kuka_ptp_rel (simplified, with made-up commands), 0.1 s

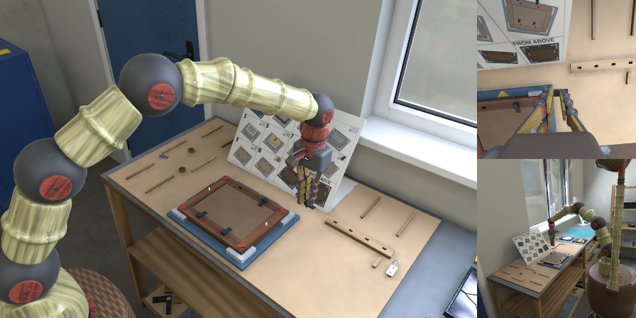R joints 20 28 21 68 0 62 -15, 685 -240 887, 1 -1 -100, -8 -100 1, 13. Torso joints 80. Camera -37 -628 1597, 61 54 -58, 66 -75 -2

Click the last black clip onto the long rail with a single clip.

PTP_REL {A1 -1.37, A2 -1.56, A3 0.70, A4 1.75, A5 0.30, A6 -1.02, A7 9.42}
GRIP(7.0)
